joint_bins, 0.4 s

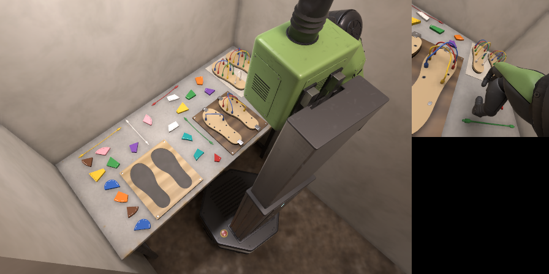R joints -34 19 110 -38 22, 290 -259 85, 3 -3 -100, 99 -12 3, 16, tips 17 25 106, 17 69 107, 6 43 73, -10 40 65. Torso joints 917. Base. Camera -220 430 1105, 41 -28 -87, -55 -83 1

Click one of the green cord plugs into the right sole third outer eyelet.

119 130 111 150 140 30 128 129 128 127 127 127 128 128 127 128 128 127 128 128 128 128
